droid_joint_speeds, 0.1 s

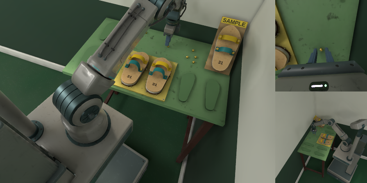R joints 12 54 20 73 -20 56 -91, 691 -8 35, 0 0 -100, 98 22 0, 26. Torso joints 479. Base. Camera -94 -294 700, 50 29 -82, 55 -84 3

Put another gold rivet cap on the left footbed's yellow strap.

[-0.01, 0.10, -0.02, 0.00, -0.03, -0.10, 0.02, 0.76, 0.000, 0.000, 0.000, 0.00]
